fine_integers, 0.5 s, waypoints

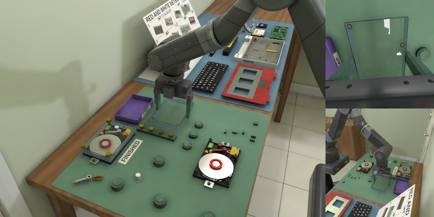R 630 -148 32, 0 0 -100, -100 -1 0, 101. Base. Camera 320 574 616, 35 -73 -59, -91 -42 -2
62951,-14831,3214,-22289,22132,-5,10091,0,0,0

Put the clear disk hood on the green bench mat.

62930,-14673,2039,-22272,22137,-24,9656,-19,13,-1
